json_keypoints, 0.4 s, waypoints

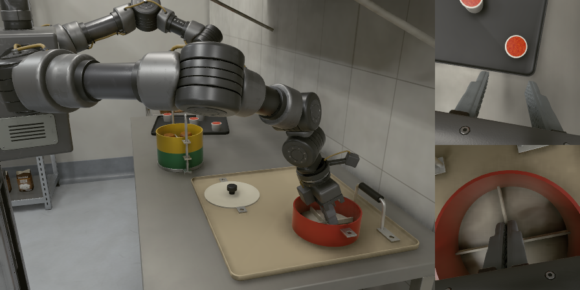R 658 -468 29, 40 -5 -91, -14 -99 0, 3. L 663 266 123, 14 32 -94, 92 -40 0, 48. Base. Camera 133 -1055 484, 36 87 -35, 92 -38 0
{"right": {"points": [609.5, -461.3, 138.5, 659.4, -456.8, 28.9, 656.1, -479.1, 28.8]}, "left": {"points": [646.6, 228.2, 236.0, 694.8, 252.6, 123.5, 631.9, 279.7, 123.2]}, "base": [0.0, 0.0, 0.000]}

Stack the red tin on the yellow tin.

{"right": {"points": [596.8, -438.2, 220.5, 646.7, -434.8, 110.9, 643.8, -454.6, 110.8]}, "left": {"points": [646.1, 228.9, 236.8, 694.3, 253.2, 124.3, 631.5, 280.3, 124.0]}, "base": [0.1, 0.0, 0.000]}
